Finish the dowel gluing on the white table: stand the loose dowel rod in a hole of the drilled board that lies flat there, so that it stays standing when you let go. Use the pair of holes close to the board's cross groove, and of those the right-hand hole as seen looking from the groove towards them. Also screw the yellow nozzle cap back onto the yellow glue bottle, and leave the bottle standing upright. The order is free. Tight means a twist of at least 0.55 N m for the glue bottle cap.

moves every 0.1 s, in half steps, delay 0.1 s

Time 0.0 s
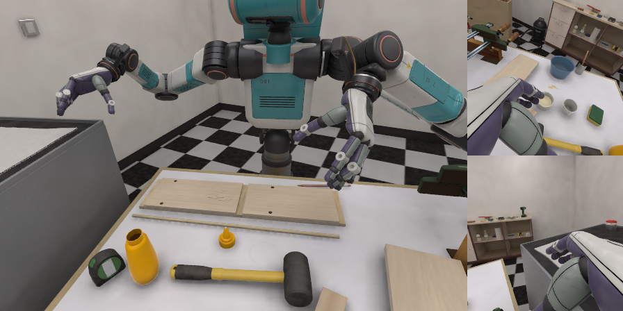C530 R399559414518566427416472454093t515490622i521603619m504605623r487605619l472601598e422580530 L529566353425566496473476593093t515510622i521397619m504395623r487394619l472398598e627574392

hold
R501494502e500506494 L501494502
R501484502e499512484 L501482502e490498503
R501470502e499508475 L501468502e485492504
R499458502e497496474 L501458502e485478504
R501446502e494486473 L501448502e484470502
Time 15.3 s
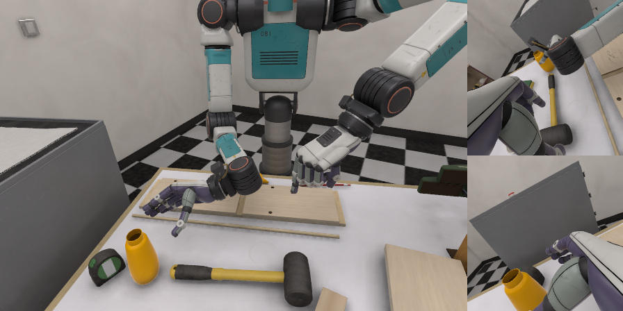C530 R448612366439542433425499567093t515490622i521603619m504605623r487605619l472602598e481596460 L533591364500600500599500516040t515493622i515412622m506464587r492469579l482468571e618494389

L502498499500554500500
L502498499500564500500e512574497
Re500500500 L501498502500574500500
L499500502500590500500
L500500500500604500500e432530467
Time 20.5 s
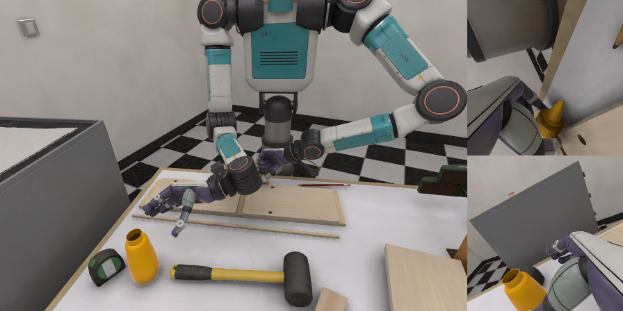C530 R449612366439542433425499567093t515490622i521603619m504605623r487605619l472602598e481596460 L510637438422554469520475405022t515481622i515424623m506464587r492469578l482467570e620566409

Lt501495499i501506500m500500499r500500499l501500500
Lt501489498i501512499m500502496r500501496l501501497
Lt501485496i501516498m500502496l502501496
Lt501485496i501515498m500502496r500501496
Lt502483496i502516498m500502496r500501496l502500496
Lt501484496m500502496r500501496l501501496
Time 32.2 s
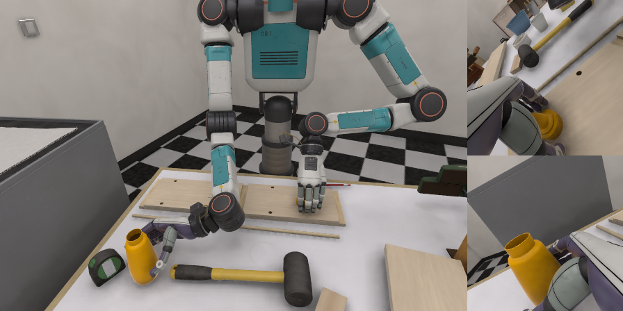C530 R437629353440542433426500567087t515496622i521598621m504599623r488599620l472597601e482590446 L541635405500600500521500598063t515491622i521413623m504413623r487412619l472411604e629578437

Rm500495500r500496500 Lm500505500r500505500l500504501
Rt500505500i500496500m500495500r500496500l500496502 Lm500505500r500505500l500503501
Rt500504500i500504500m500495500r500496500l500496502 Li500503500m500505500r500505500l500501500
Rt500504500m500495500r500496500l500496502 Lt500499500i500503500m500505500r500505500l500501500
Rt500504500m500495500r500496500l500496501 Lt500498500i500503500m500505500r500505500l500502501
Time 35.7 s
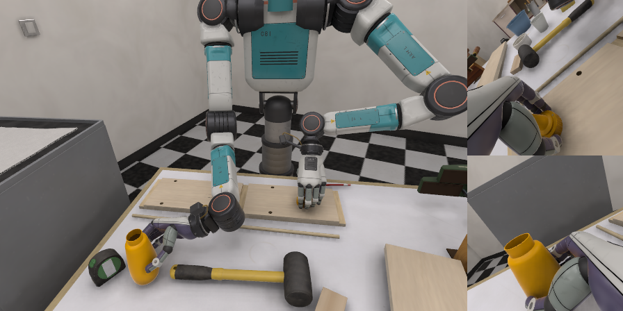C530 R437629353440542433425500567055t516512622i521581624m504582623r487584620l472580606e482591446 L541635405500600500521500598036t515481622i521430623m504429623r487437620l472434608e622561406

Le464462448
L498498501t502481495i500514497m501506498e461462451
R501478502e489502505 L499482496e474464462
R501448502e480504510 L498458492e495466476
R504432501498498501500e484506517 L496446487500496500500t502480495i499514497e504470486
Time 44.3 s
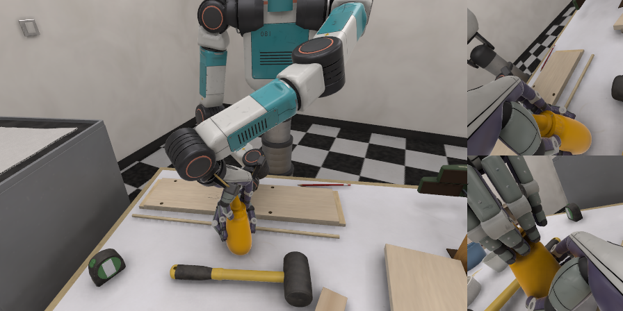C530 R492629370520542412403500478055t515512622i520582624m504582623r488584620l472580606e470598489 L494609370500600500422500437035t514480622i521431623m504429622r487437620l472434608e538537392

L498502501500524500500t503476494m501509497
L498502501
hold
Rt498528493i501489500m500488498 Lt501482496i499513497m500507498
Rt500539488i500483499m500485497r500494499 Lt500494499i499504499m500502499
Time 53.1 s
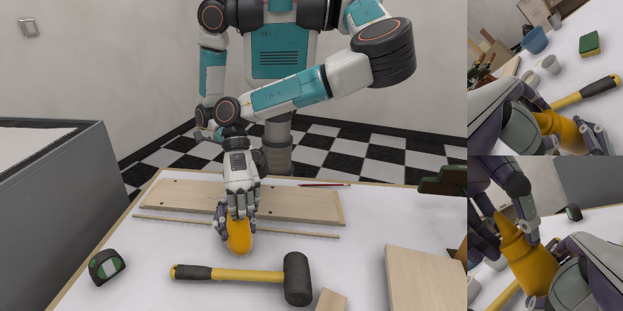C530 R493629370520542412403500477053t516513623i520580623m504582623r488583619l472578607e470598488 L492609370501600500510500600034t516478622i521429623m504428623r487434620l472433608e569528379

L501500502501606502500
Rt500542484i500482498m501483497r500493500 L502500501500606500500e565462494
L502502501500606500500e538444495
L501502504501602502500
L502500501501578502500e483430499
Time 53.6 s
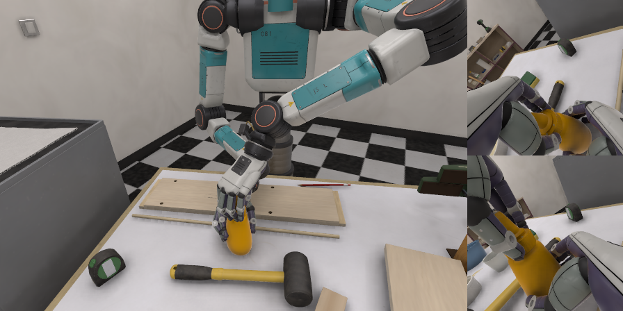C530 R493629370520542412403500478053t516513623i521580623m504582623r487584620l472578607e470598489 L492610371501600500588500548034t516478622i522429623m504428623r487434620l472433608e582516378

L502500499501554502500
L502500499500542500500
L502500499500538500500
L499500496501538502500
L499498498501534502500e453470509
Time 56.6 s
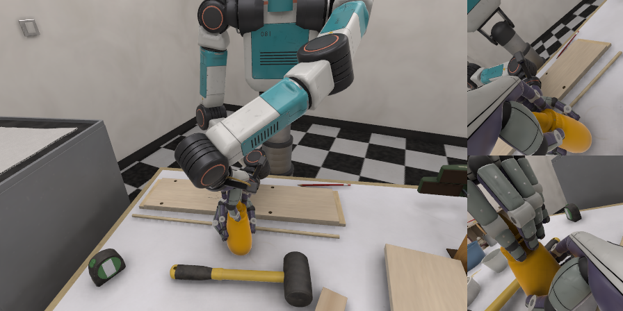C530 R493629370519542411402500479052t516513623i520580623m504582623r487582620l472578607e471598489 L494610370500600500457500410032t523475621i521428623m502429622r487434620l472433608e541536390

Lt487465484e497504505
L502500501500508500500
hold
L500500500
L500500500500512500500t488464484m503517494
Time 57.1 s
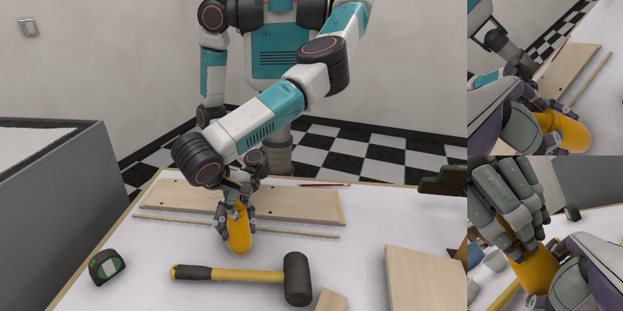C530 R493629370519542411402500479051t516514623i520578623m505581623r488582620l472578607e471598488 L494610370500600500453500412033t519476622i521429623m502427623r487434620l472433608e540536391

L500500500498524501500e493506504
L500500500498526501500
Li499525493
R499502504
Rt496539484i500485498m500485497r500493499
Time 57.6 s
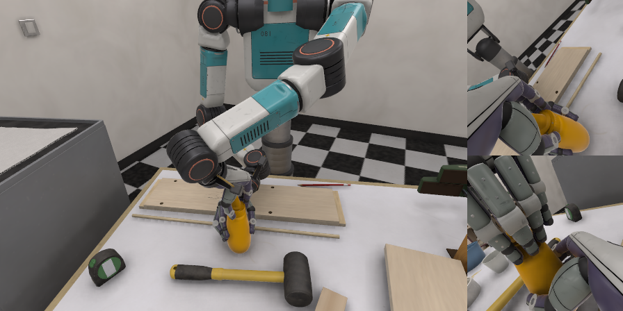C530 R493629370519542411402500479048t516515622i520577623m505580623r488581620l472578607e471598488 L494610370500600501442500418033t515476622i521429623m503427623r487434620l472433608e539537391

Rt497538485m500486497
Rt497519496i500493500m500493499r500497500 L500500500
Rt500499500i500501500m501500500r500501500 L501500502
Rm500501500l500501500 L501500502t496465484m502520493r501506498e508506498
Ri500501500m500502500r500501500 Lt499465485r501508498
Rt499500500m500501500r500501500l500502500 Lt506464485i499519494m501519493r501510497
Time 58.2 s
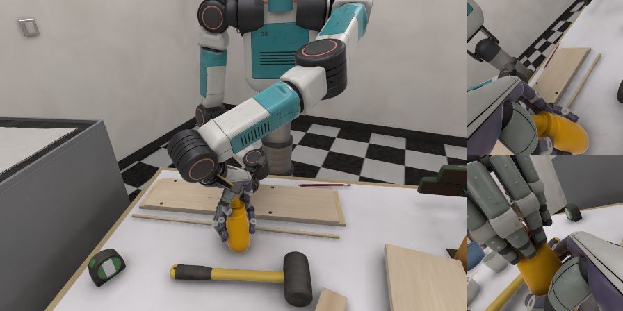C530 R492629370520542412402500478053t517513623i521580623m505582623r488583620l472579607e470598489 L494610371500600500442500419032t503477621i522434622m505426623r487431620l472433608e540538391

Rt499499500i500501500m500501500r500502500l500502500 Lt510463485i499517495
R502500499500490500500t499495499i500503500m500505500r500506500l500505499 Lt512462485m500518494
R500500500500474500500t499493499i500507500m499509500r500508500l500508498
R496498501500464500500t499492500i500510499m499512500r500510500l500509498 Lt512461484r500507498
R494498502500464500500t499492500i500510498m499511500r500509500l500508497
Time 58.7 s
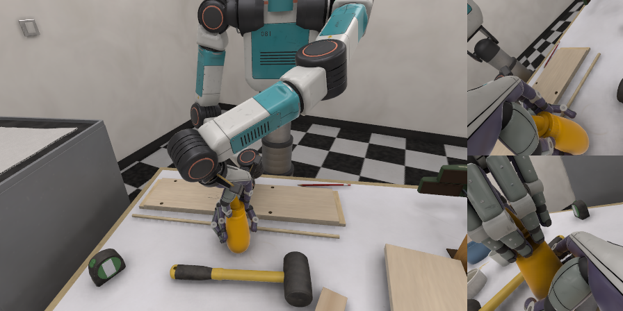C530 R493629371534542416407500463069t516506622i521588623m504591623r488591620l472587605e462596490 L494610371500600500441500419032t507478621i523434622m505427623r487434619l472433608e540538391

R494498502500464500500i500506499r500508500l500507497 Lt512461484
R496498501500462500500m500502500r500504500
R496498501500462500500m500499500r500500499e441476498
R496498499500464500500m500498500r500498500 Lt509460483i497519494r501503499
R496498501500472500500m500497500r500497500
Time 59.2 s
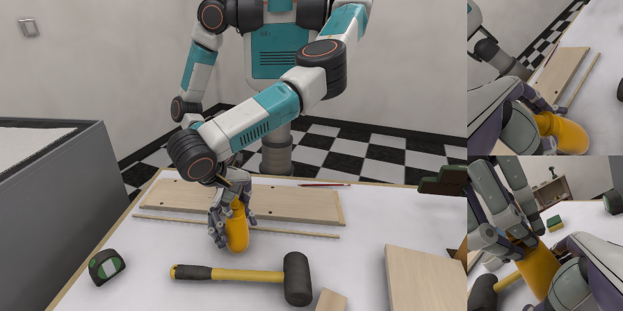C530 R493629371560542432425500433079t515501622i521594622m504597623r487597619l472594602e445590489 L494610371500600500441500419033t511478622i523433623m505427622r487436619l472433608e540538391

Rr500497500
Rr500498500 Lt509461483i498520494
Rm500500499r500501500
Rt500504500i500496501m500497500r500498500l500497501
Rt500505500i500495501m500495500r500495500l500496502 Lt506468488i498516495m500515495r500501500
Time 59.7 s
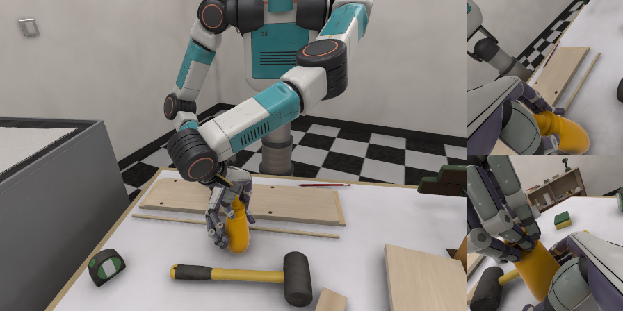C530 R493629372564542436429500429077t515502622i521593622m504594623r488595620l472593603e442589489 L494610371500600500441500419033t514478622i522432623m505428622r487436619l472433608e540538391

Ri500495501m500494500r500496500 Lt505472490i498515496m500514495r500500501
Rt500503500i500495501m500495500r500495500
Rt500503500i500495500m500495500r500495500l501497501 Lr500499500
Ri500496500m500495500l501496501 Lr500497500
Rt500503500i500497500m500495500r500495500l500496501
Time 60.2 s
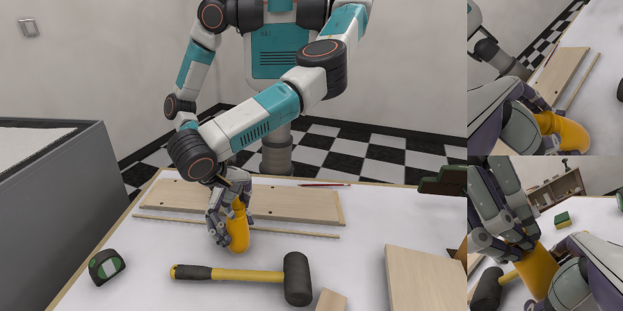C530 R492629372564542436429500429063t515508622i521585623m504587623r488587620l472588605e442589489 L494610371500600500441500419033t516478622i522431623m504428622r487435619l472433608e540538391

Rt500503500i500495500m500501500r500495500l500497501 Lt503473491m501513496r501503499
Rt500503500i500495500r500495500l500500501
Rt500503500i501500500r500495500l500499500
Rt500503500i500501500r500501500l500497501
Rt500507499i500494500m500497500r500499500l500496501
Rt501523496i499484499m500492499r500497500
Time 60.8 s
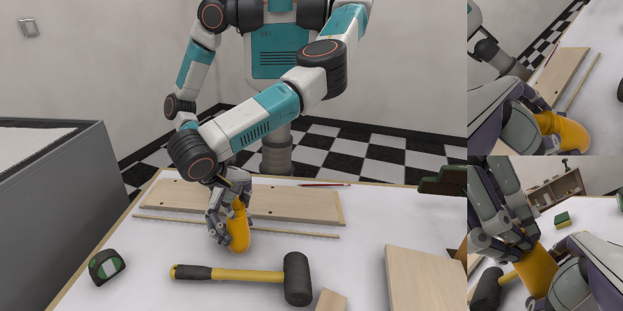C530 R493629372564542436429500429059t515512622i521584623m504587623r488584620l472584606e442589489 L494610371500600500441500419033t516478622i522431623m504428622r488436619l472433608e540538391

Rt503536489i499476497m500488498r500494500
Rt503539488i499475497m500488498r500493499l500499500
Rt503540487i499474496m500487498r501493499l500498500
Rr501493499l500498501
Rt503540486i500474496r501492500 Lt502470490i498517496m502514496
Lt503465487i498520495m502516495r500503499
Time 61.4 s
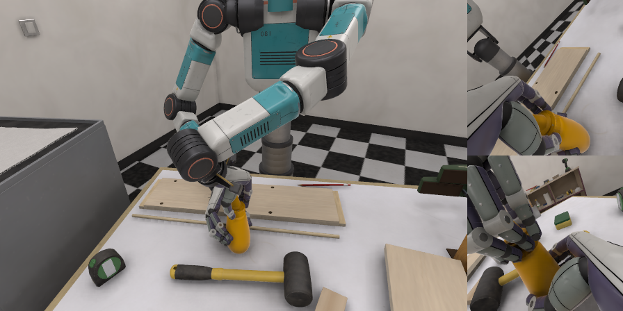C530 R493629371564542436429500429054t516514622i521582623m504584622r488582619l472580607e442589489 L494610371500600500441500419033t515478622i522431623m504428622r488436619l472433608e540538391

L500500500500516500500t504461483i498523493m501517494
L500500500500540500500t503469489i499518495m501514495r500502500
L500500500500540500500t502471489
Lt499467487i499520495m501515495r500499500
Lt497463485i499522494r500498500
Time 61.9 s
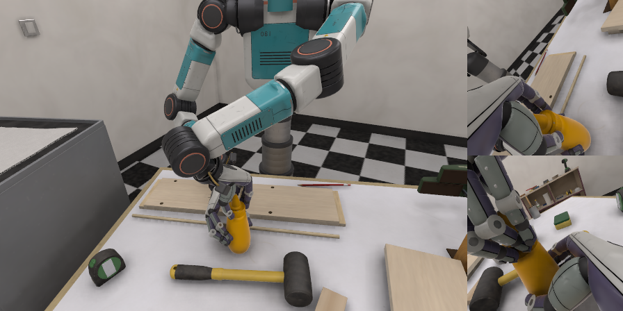C530 R492629372563543436429500430054t518514623i521581623m504584622r488582620l472579607e443589489 L493610371500600500425500434033t521478622i522431623m504429622r488438619l472433608e538537392

R500498500t500541485m501488498 L501500498500502500500t496462483i499523493m501515495
R500498500 L502500499r500503499
L502500499t495462483
hold
L502500499500510500500
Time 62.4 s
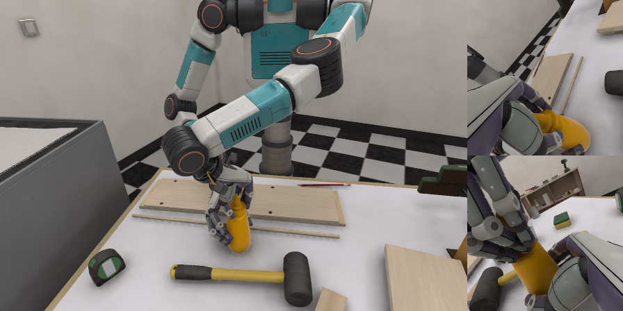C530 R493629372563543435429500430054t517514623i521581623m504584622r488581620l472579607e443589489 L494610371500600500425500434032t520477622i522431623m504429622r488439618l472433608e538537392

L500500500500524500500t494462483m502516494r500500501e499506502
Rt499541484 L498500501500524500500
Lt492462483r500498501
Lr500496501
R500498500
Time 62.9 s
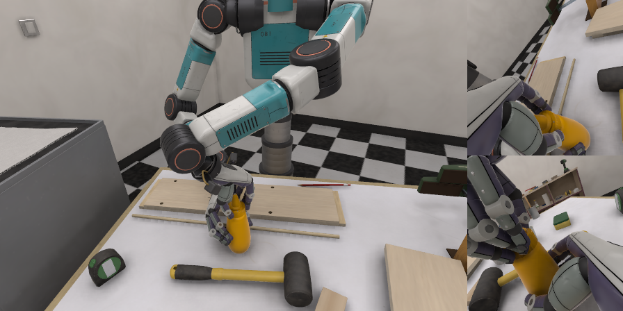C530 R492629371563543435428500430054t518514623i521581623m504584622r488581620l472579607e443589489 L494610370500600501418500443032t521477622i522431623m505429622r488438619l472433608e538537392

Lt491463484m501515495r500499500
L500500500498514501500
Rt498541485 L500500500498532501500
L501500502500530500500i498519495m501517494r501503499e502504499
L501500502502516499500t492464484i498516495r501505499
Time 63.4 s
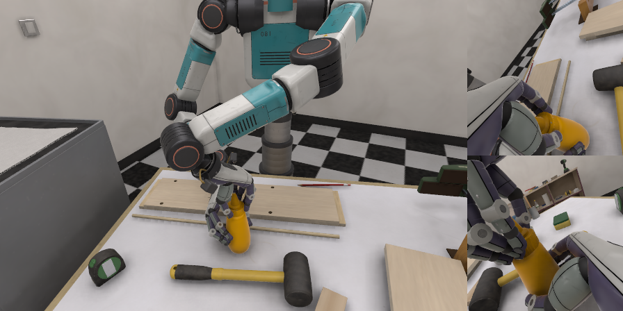C530 R492629372563542435428500430053t516514623i521581623m504584622r488582620l472579607e443589489 L494610370500600499411499454028t517475622i522436622m506428623r487434620l472433608e538537392

Lm499516494r501508498
hold
Lt495466486m499515495r501505498
L499502504500502500500t495483495i500507498m501507498r501502499
Lt501500500i500499500m501500500r501500500
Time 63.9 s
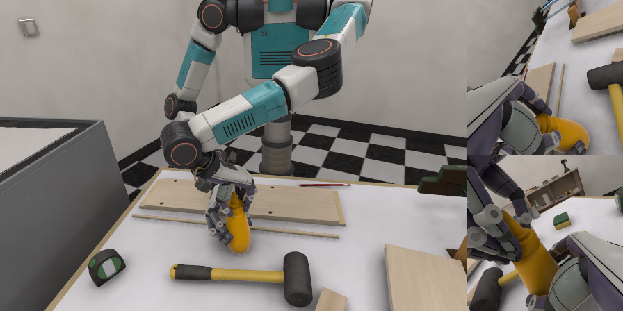C530 R492629372563542435429500430053t516514623i521581623m504584622r488582620l472579607e443589489 L494610370500600500410500457028t517475622i521436622m505429622r486434620l472433608e538537392

Lt500501500m501499500r500499500l500499500
Lr500499500
Lt498500500i499500500m500499500r500498500l500498500
L499500502t498501500i500499500m500499500r500498500l500497500
Lt497505500i500494501m500495500r500494500l500494500
Lt496510499i500487500m499491500r501489500l500490499
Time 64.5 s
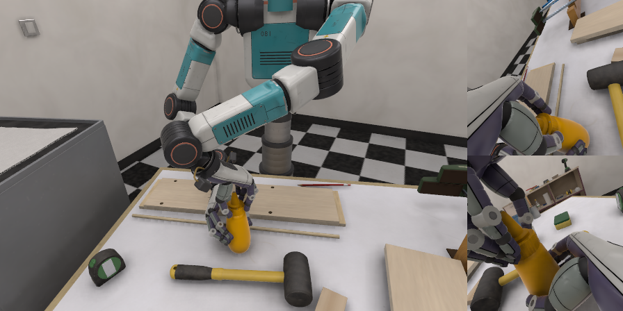C530 R493629372564542436429500429053t515514623i522581623m504584622r488582620l472579607e442589489 L494610370500600500409500458034t519478622i521433622m506426623r486432620l472430608e538538392

Lt496513499i500482500m499489500r501488500l500487498
Lt498507500i500488500m498492500r501489500
R501500502 Lt499502500i500496500m499497500l500494499
Lm499500500
L499500498m500502500
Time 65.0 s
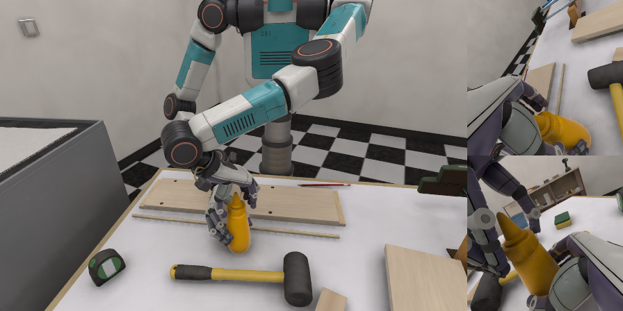C530 R493629371564542436429500429053t515514623i522581623m504584622r488583620l472579607e442589488 L494610371500600500409500458058t515489622i521416623m504415623r487417620l472416606e538538392

Lt500499500l500499500
L500500500500472500500
L501500502500428500500
L501500504500400500500
R501500502 L503500503500392500500
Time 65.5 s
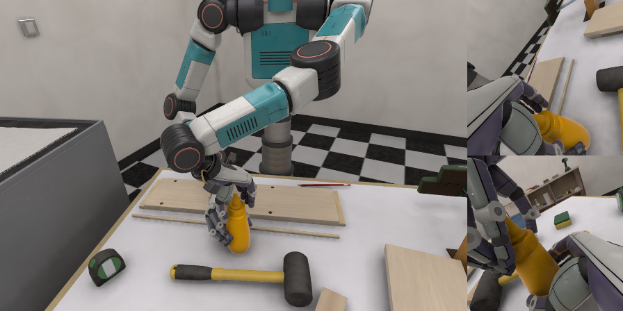C530 R492629371564543436429500429053t515514623i522581623m504584622r488582620l472579607e442589488 L493610371500600500429500429056t515488622i521417623m504417623r487416620l472415606e540540392

L504498501500420500500
L502498499500464500500
hold
L499500502501500502500
R500500500
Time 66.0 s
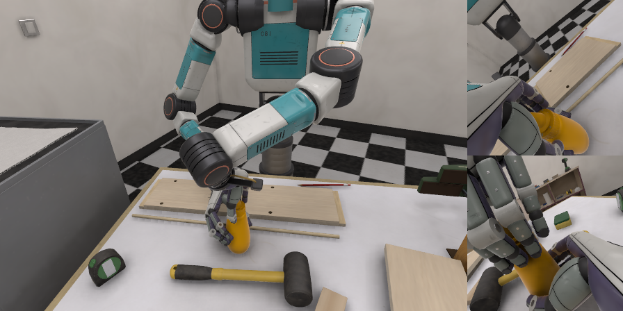C530 R492629372564542436429500429053t515514623i522581623m504584622r488582620l472579607e442589489 L494610371500600500469500405056t515488622i521417623m504417623r487416620l472415606e546542389

L502498499
L497498503
Rt502541484i498475496m501488499r501493499 L491498511
L491498513
hold
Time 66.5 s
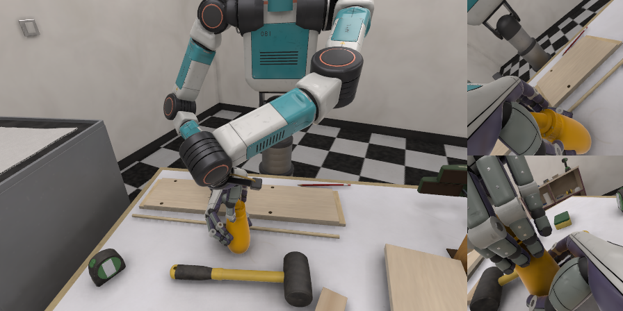C530 R492629371564543436429500429054t515514622i521581623m504584623r488583620l472579607e442589488 L493610372500600500469500405056t515488622i521417623m504417623r487416620l472415606e546542389

hold
Lt500501500i500502500
Lt500497500i500506500m500504500r500503500l500504501
Lt500496500i500507500m500505500r500504500l500505501
Li500506500m500505500r500504500
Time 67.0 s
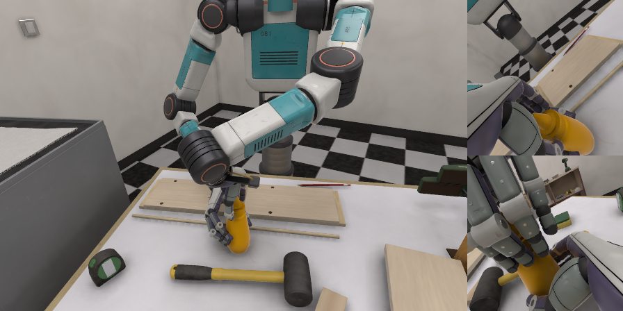C530 R492629371564543436429500429054t515514622i521581623m504585623r488583619l472579607e442589489 L492610373500600500469500405050t515486622i521422623m504420623r488418620l472418606e546542389

Lt500497500i500505500m500505500r500505500l500504501
Li500504500m500505500r500505500l500501500
Lt500501500i500504500m500505500r500505500l500504501
Lt500503500i500503500m500505500r500506500l500504501
Li500503500m500505500r500506500l500505501
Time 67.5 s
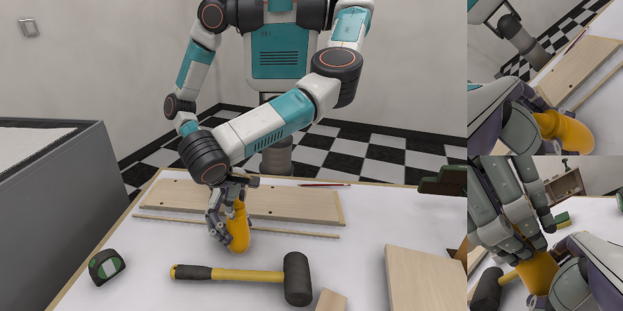C530 R492629371564543436429500429054t515514622i521581623m504585623r488583619l472579607e442589489 L492610373500600500469500405042t515485622i521428623m504427623r488426620l472424607e546542389

Li500504500m500505500r500506500l500505500
Li500499500m500505500r500506500l500504500
Lm500505500r500506500l500504500
Li501500500m499500500l500506500
Lt501483497i500510498m500504498
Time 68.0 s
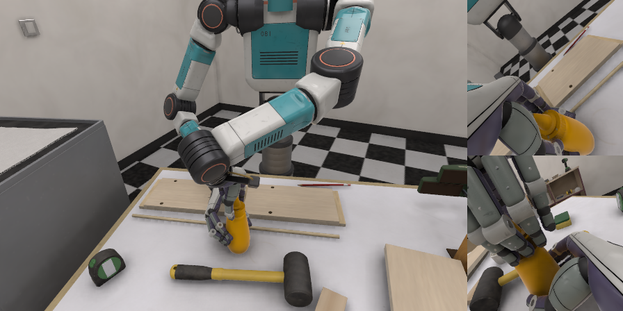C530 R492629371564543436429500429054t515514622i521581623m504585623r488583619l472579607e442589489 L492610373500600500469500405041t515487622i521428623m504432623r488435620l472431608e546542389

Lt503468491i500518496m500508496
Lt504460486i499523494m501512496
Lt504463486m500512496
Lt504462485i499527493m501515495r500503500l500503500
Li499527492m501516494
